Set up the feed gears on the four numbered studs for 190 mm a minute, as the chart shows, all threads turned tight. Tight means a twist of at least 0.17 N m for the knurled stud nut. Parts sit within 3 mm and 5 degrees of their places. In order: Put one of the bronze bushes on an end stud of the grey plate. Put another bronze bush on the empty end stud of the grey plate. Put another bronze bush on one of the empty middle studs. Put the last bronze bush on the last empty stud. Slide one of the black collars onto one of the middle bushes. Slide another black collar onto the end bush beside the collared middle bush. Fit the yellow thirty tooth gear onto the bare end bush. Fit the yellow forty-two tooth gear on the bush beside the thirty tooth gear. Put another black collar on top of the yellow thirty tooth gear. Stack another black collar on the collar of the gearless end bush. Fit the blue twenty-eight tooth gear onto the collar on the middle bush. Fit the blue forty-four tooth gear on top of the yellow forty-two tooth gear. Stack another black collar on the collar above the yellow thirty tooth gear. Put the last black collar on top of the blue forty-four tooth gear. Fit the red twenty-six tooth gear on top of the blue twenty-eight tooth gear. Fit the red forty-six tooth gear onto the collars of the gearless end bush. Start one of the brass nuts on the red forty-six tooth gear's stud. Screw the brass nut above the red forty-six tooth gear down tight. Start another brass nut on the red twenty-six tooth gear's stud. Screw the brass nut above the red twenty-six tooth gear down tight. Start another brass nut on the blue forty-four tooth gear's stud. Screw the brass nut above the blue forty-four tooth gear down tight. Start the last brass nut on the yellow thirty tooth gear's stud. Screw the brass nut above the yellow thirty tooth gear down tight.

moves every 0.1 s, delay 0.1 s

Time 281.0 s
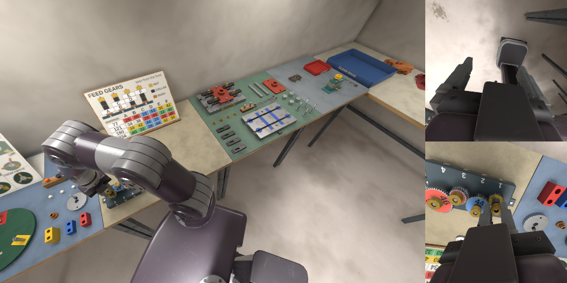C554 R384686314500600500437500423022e426575301 L380649196501600500531500595094e423537195 E428554

R501500500500561500500
R501500500500561500500
R501500500500561500500
R501500499500561500500
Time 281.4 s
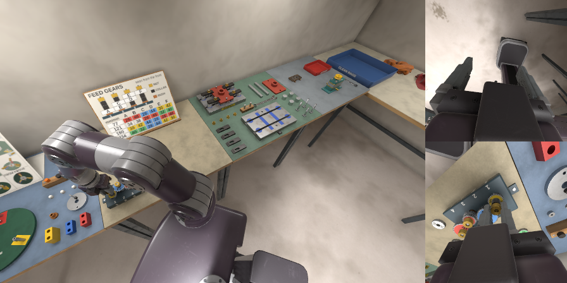C554 R384686314500600500400500498022e426575301 L380649196501600500531500595094e423537195 E428554

R501500499500560500500
R501500499500560500500
R501500499500561500500
R501500499500561500500
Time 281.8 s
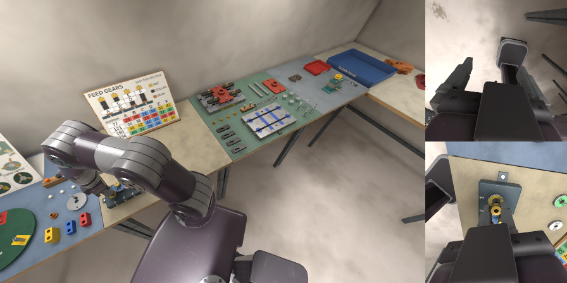C554 R384686314500600500426500568022e426575301 L380649196501600500531500595094e423537195 E428554

R501500499500561501500
R501500499500561501500
R501500500499560500500
R500500500499560500500
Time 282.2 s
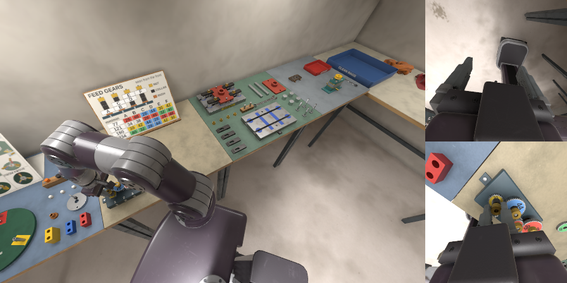C554 R384686314500600501517499599022e426575301 L380649196501600500531500595094e423537195 E428554

R500500500500561500500
R500500500500561501500
R500500500500561501500
R500500500500561500500
